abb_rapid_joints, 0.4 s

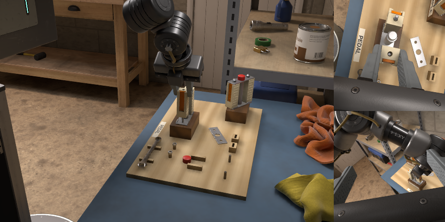R joints 102 44 -53 142 -50 -9 -36, 399 -36 497, 36 90 -23, 91 -40 -15, 110. L joints 113 -8 -142 81 -73 34 87, 547 186 147, -11 48 -87, 97 23 0, 25. Torso joints 765. Base. Camera 963 -623 558, -44 77 -46, 87 50 1
T_ROB_R: MoveAbsJ [101.9,43.9,-53.1,142.1,-50.1,-8.8,-36.4], vmax, fine, tool0;
T_ROB_R: g_MoveTo 110.0;
T_ROB_L: MoveAbsJ [113.2,-8.0,-141.8,80.5,-72.8,33.7,86.6], vmax, fine, tool0;
T_ROB_L: g_MoveTo 25.4;
Set_torso [765.2];
Set_base [0.0,0.0,0.0];

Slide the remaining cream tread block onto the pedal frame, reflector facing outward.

T_ROB_L: MoveAbsJ [110.4,-8.2,-142.2,79.4,-72.1,32.0,87.4], vmax, fine, tool0;
T_ROB_L: g_MoveTo 19.6;
Set_base [-0.1,0.0,0.0];
